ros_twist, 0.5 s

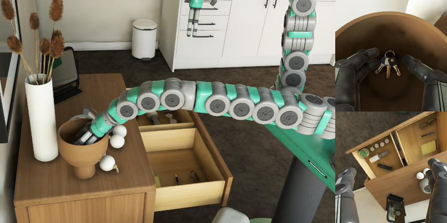R 416 -474 599, 0 0 -100, 49 87 0, 126, tips 0 -75 146, 12 74 147, -12 74 147. L 968 -185 327, 66 -29 -70, -40 -92 0, 42, tips 0 30 145, 12 -29 146, -12 -29 147. Camera 1156 884 1153, -37 -76 -54, -92 39 9

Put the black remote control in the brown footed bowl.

right_twist: {linear: {x: 0.000, y: 0.000, z: 0.000}, angular: {x: 0.00, y: 0.00, z: 0.00}}
right_gripper: {position: 0.126}
right_thumb: {thumb_x: 0.000, thumb_y: 0.000, thumb_z: 0.000}
right_index: {index_x: 0.000, index_y: 0.000, index_z: 0.000}
right_middle: {middle_x: 0.000, middle_y: 0.000, middle_z: 0.000}
left_twist: {linear: {x: -0.006, y: 0.001, z: 0.032}, angular: {x: 0.00, y: 0.00, z: 0.00}}
left_gripper: {position: 0.046}
left_thumb: {thumb_x: 0.000, thumb_y: -0.002, thumb_z: -0.002}
left_index: {index_x: 0.000, index_y: 0.002, index_z: -0.001}
left_middle: {middle_x: 0.000, middle_y: 0.002, middle_z: -0.002}
